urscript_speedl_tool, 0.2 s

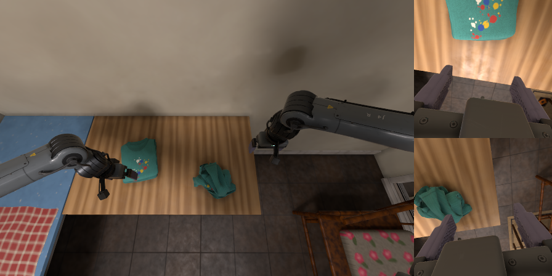R 234 632 231, 0 100 0, 100 0 0, 94. L -359 694 131, 0 100 0, 100 0 0, 94. Base. Head 0 66. Camera 926, 0 91 41, 100 0 0

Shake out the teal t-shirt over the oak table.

speedl(in_tool([-0.030, -0.106, 0.060, 0.00, 0.00, -0.65]), a=5) # right
rq_move(92) # right
speedl(in_tool([0.000, 0.000, 0.000, 0.00, 0.00, 0.00]), a=5) # left
rq_move(0) # left
set_base([0.000, 0.000, 0.00])
set_head([0.00, 0.00])
